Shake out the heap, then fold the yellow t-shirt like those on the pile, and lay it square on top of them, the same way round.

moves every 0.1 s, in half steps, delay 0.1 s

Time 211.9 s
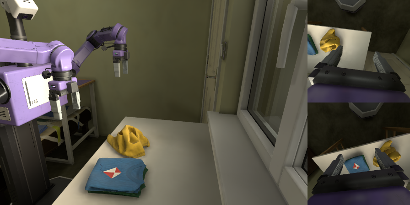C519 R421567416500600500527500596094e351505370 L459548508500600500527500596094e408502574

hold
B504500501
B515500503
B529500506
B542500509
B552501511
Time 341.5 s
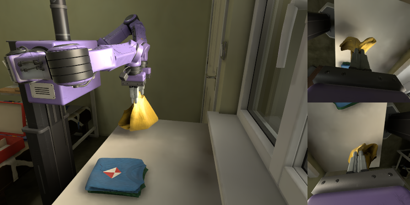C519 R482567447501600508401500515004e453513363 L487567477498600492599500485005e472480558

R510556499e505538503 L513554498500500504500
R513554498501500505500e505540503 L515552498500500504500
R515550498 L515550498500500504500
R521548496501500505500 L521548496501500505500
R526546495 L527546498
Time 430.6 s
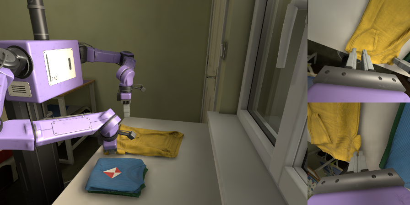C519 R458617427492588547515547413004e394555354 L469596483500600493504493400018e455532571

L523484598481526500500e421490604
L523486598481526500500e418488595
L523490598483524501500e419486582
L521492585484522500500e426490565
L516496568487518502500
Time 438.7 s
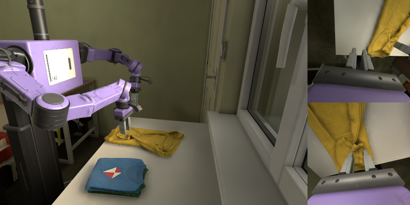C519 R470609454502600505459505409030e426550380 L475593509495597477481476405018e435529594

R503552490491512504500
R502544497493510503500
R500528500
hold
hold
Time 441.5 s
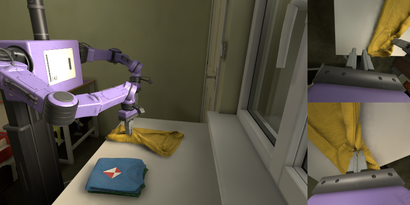C519 R473612459500600500448500415004e430550387 L475593509495597477481476405018e435529594

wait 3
R498504492500498500500
R493510484500494500500
R492514479500492500500
R491516476500492500500
R491518476500492500500
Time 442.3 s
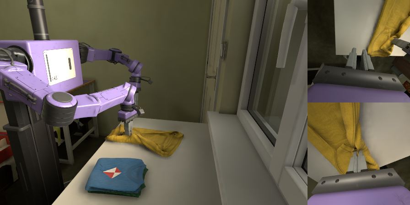C519 R472613457500600500450500413004e429551385 L475593509495597477481476405018e435529594

R490516478500492500500
R491512483
hold
R499502495
Re497508501
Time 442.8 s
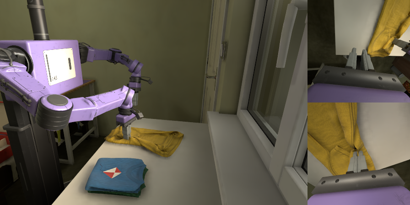C519 R471616453500600500453500411004e427551382 L475593509495597477481476405018e435529594

hold
hold
hold
R498500499500500500522
R499500497
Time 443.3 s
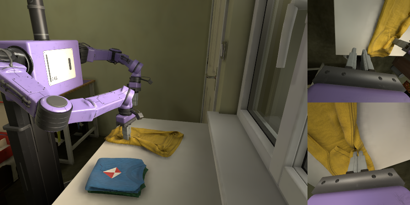C519 R471616453500600500454500411004e427552382 L475593509495597477481476405018e435529594

hold
hold
hold
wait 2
R502498501500500500474
R502498504
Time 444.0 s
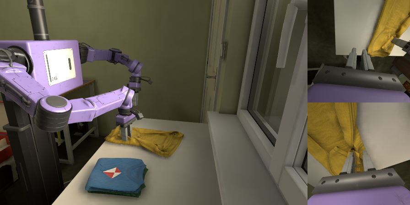C519 R471616453500600500454500411026e427552382 L475593509495597477481476405018e435529594

R503498507
R504498509
hold
hold
hold
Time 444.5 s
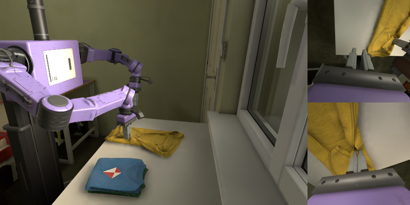C519 R471615454500600500453500411005e427552383 L475593509495597477481476405018e435529594

R500500500
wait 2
R504492505500504500500
R509484512500508500500
R513476517500510500500
R512476519500510500500
R509482512500508500500
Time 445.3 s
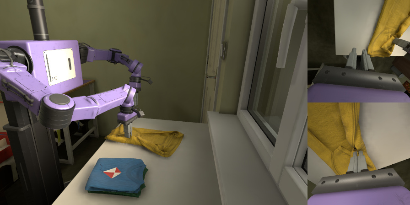C519 R472613456500600500451500413005e429551384 L475593509495597477481476405018e435529594

R505490508
hold
hold
hold
R495508497504494498500
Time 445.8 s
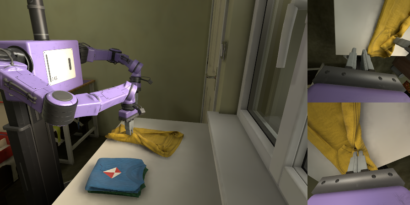C519 R474611457500600500448500415005e430549386 L475593509495597477481476405018e435529594

R491516492505486496500e481520482
R488524488509482493500
R488528488511480493500
R491530492516480493500
R491530495519480492500
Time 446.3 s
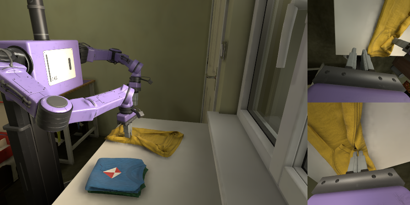C519 R472615456503600505456506410005e427553383 L475593509495597477481476405018e435529594

R495522497516486493500
hold
R498504499504496498500
hold
hold
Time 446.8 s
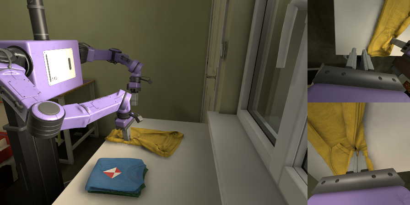C519 R471618455505599513464514408005e422556378 L475593509495597477481476405018e435529594

hold
R498502492500500500532
R495502485
R494500478
R493498477e487502483
R495498481
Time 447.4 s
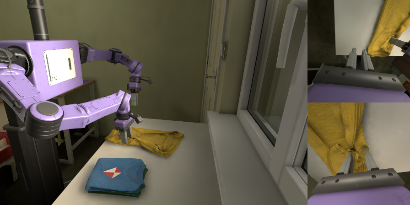C519 R470618453505599513464514408037e421556376 L475593509495597477481476405018e435529594

R496500488
hold
R499500497
hold
hold
R498490499499502502490
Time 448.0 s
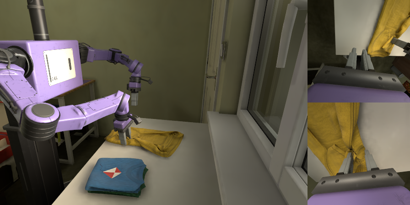C519 R470618451505599513464514408037e420556375 L475593509495597477481476405018e435529594

R498480499496504502490
R498470503493506503500
R495466509491510504503
R489472514488514504500
R482482522486518508500e528486531
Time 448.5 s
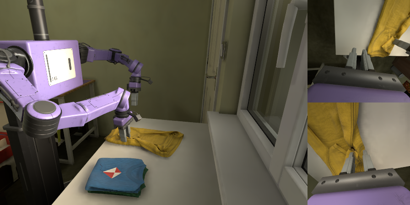C519 R469614451504599509460510409030e423552376 L475593509495597477481476405018e435529594

R476492528483520509500e529490541
R473500530482522510500e531492546
R475508527483520509500
R482516519486518508500
R488524512490512506500
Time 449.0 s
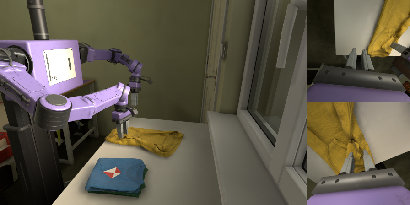C519 R465613457499600498447498415030e428551384 L475593509495597477481476405018e435529593

R493526508492508505500
R496520502
R499512502499502502500
hold
hold
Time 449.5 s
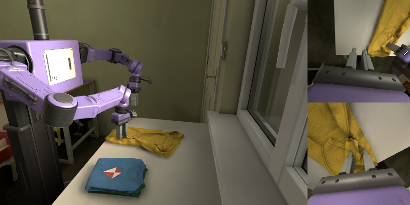C519 R464617458496600494444493418030e429551386 L475593509495597477481476405018e435529594

hold
R502500504500500500490
R505500508500500500490
R507500511500500500490
R508500514500500500490
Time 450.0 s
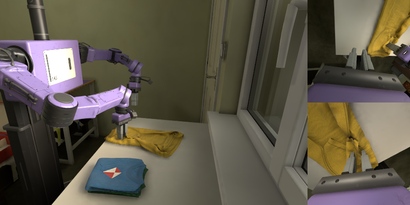C519 R464617458496600494443493418020e430551387 L475593509495597477481476405018e435529594

R507500511500500500490
R505500508500500500495
hold
R500500500
hold
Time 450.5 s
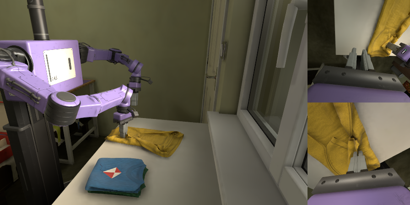C519 R465617460496600494443493418003e430551389 L475593509495597477481476405018e435529594

hold
R502494504503502499490e497506498
R507486509505506496500
R509480512506508494500
R511478513506508494500
R511478513508508495500
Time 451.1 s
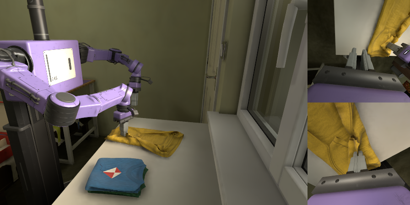C519 R466614462498600497441496420003e430551389 L475593509495597477481476405018e435529594

R511478513508508495500
hold
hold
R501496503
hold
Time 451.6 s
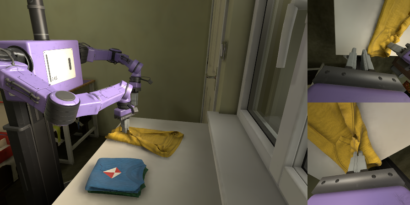C519 R468612463500600500438500422003e431550388 L475593509495597477481476405018e435529594

hold
R500500500
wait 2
R498490499500496500500
R495480497500492500500
R493470496500488500500e501490491
R491468495500486500500e501490491
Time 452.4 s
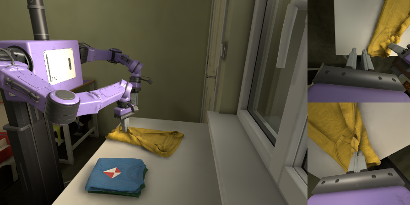C519 R467609463500600500440500420003e431549388 L475593509495597477481476405018e435529594

R491466495500484500500e501490491
R493468496500486500500
R495476497500490500500
hold
hold
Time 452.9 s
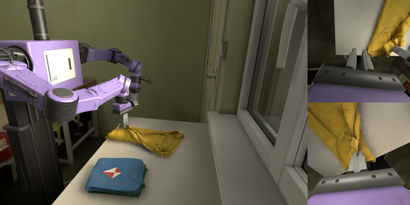C519 R466604462500600500447500415003e431547386 L475593509495597477481476405018e435529594

hold
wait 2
R498500492503494499500 L500502496498500499492
R497500482504488498500 L501504491
R495500469507478497500 L500508484
R493500461509472496500 L500510477500500500500
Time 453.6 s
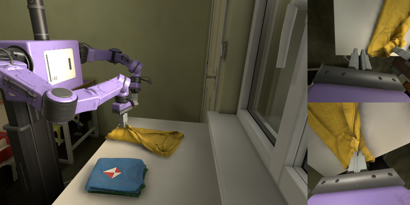C519 R466604461501600501449501414003e430547384 L475593509495597476480476405010e435529593

R493500456512468496500e461518449 L500514469
R493502454512466496500e456520446 L500516465
R492504455512466496500e454520449 L500518461
R493504456512466496500 L501520459
R496502460514468497500 L502522454
